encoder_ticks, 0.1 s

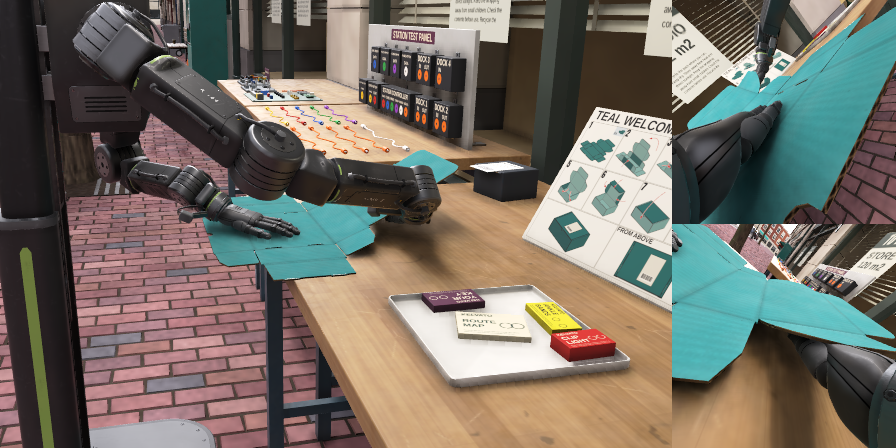R joints 49 33 -58 58 107 -54 -74, 591 -158 797, 7 22 -97, 31 92 23, 25, tips 47 87 62, 22 120 81, 3 129 86, -15 122 82, -33 101 74. L joints -9 23 -58 118 -35 -48 48, 319 -26 757, 32 -15 -94, -83 42 -35, 27, tips 46 -87 62, 22 -123 78, 3 -132 82, -14 -123 78, -34 -103 72. Torso joints 730. Base. Camera 119 -1387 1236, 25 92 -29, 97 -25 1
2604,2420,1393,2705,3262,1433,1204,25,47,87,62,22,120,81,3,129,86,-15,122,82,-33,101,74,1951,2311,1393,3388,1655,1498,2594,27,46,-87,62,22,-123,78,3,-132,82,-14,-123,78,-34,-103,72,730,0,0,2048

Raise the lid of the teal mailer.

2642,2446,1387,2767,3277,1331,1258,24,47,87,63,23,120,81,3,129,86,-15,122,82,-33,103,72,1964,2310,1387,3381,1692,1479,2575,12,47,-88,63,23,-117,84,4,-123,92,-12,-118,83,-34,-103,71,729,0,0,2048
